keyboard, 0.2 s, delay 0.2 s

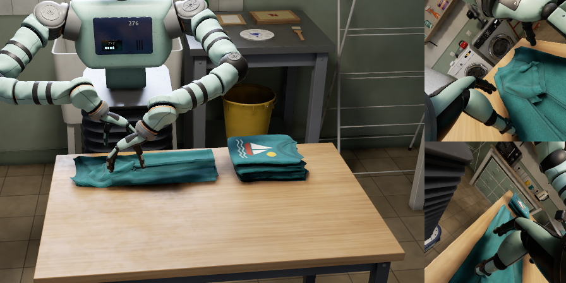R -267 879 1684, 1 100 0, 99 -1 13, 71, tips 13 -2 105, 18 80 107, 4 84 105. L -225 879 1541, -2 100 -1, 98 2 20, 76, tips 13 4 105, 18 -83 106, 3 -86 105. Base. Camera 941, 1 46 89, 100 -2 0

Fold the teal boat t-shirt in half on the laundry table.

R> d35 r7 w4 x11 thumb 0 3 0 index 0 -6 -1 middle 0 -3 0 L> d33 r7 w7 e1 x11 thumb 0 -1 0 index 0 2 0 middle 0 2 0
